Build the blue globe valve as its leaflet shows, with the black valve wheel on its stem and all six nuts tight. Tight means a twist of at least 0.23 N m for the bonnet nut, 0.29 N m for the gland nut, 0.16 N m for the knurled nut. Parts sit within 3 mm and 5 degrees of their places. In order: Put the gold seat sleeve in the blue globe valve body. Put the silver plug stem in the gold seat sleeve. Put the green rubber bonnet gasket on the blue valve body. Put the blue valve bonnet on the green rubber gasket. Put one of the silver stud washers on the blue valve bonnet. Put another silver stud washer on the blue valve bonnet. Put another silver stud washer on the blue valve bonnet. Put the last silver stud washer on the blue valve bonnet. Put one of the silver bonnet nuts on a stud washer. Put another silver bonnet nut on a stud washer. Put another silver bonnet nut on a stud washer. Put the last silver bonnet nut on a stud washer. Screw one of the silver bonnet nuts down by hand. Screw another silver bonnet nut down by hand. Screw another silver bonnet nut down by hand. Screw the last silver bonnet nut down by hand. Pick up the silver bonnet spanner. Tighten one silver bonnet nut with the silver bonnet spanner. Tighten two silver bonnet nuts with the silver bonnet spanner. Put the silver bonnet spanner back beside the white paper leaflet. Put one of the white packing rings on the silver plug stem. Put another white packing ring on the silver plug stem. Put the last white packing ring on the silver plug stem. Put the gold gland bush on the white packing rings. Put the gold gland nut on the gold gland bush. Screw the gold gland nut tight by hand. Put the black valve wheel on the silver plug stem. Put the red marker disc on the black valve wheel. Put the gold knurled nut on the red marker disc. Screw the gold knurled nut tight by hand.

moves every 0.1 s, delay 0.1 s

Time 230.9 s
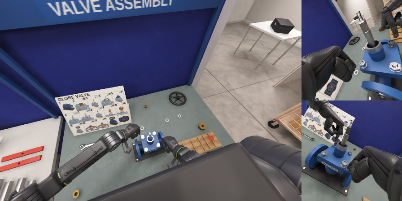C553 R517662294466594510470479593000t518537568i515537603m505537563r491533555l481532550e578606207 L482662310526596509448521417000t518463567i515460605m505463563r491467556l481468550e406612236 E482553

hold
hold
hold
hold
hold
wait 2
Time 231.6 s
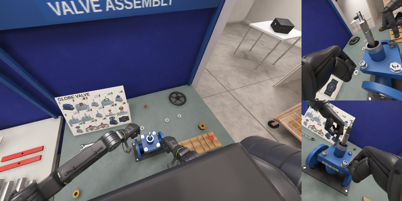C553 R517662294466594510470479593000t518537568i515537603m505537563r491533555l481532550e578606207 L483662311526596509448521417000t518463567i515460605m505463563r491467556l481468550e406612236 E482553

L501500499
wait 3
R501503500 L502503499
R500505499 L504506498
R495505497e499501501 L509506499
R489503494e496502500 L513503500
R483501494e493504501 L515501496
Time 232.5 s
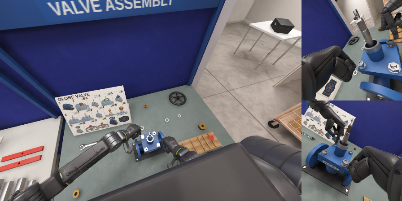C553 R516664293466594510470479593000t518537568i515537603m505537563r491533555l481532550e578606208 L484664310526596509448521417000t518463567i515460605m505463563r491467556l481468550e407613236 E482553

R480500496e492506503 L514500491
R481499501e493509507 L513500486
R484499506i499503501e496510512 L511500483
R492499510i499501501e501510515 L506500481i500504499
R501500511i499501501 L499499483i500505498
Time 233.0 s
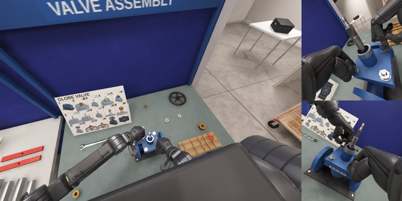C553 R508664293466594510470479593000t518536568i515537603m505537563r491533555l481532550e575609209 L490664307526596509448521417000t518463567i514456606m505463563r491467556l481468550e411616234 E482553

R510500509i500502501 L491500491i500505498
R515500505 L486500500i500501500
R519500502i500502501 L484500508i500501500
R521500499 L486500513i500499500
R519500493i500496499 L491499516
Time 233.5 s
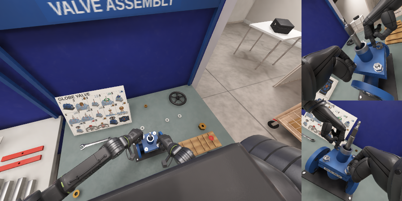C553 R512664297466594510470479593000t518537568i514545606m505537563r491533555l481532550e580610214 L487664304526596509448522417000t518463567i515462604m505463563r491467556l481468550e409615232 E482553

R514500487 L497499516
R503500486i500495498 L504499512
R491499488i500497499 L510499506i500499500
R483499492i500499500 L513500498
R479499496i500499500 L514500492
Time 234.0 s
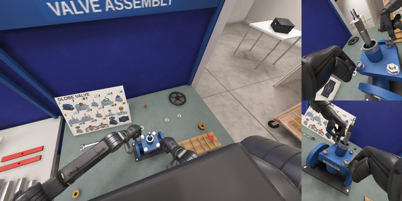C553 R515664293466594510470479593000t518537567i515540604m505537563r491533555l481532550e581606211 L485664310526596509448521417000t518463567i515462604m505463563r491467556l481468550e408614237 E482553

R479500501i500503501e486509503 L514500486
R483500506e493511511 L513500482i500499500
R493499510 L507500479i500502500
R502499511 L500500481
R509499509 L491500489
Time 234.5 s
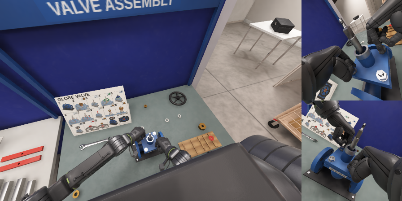C553 R508664294466594510470479593000t518537567i515538604m505537563r491533555l481532550e577610212 L490664305526596509448521417000t518463567i514458605m505463563r491467556l481468550e412616232 E482553

R514500505 L486500500
R519500502i499502501 L483500508
R522501498i499501500 L484500514i500501500
R519500493 L490499517i500499500
R514500488i500496499 L496499517
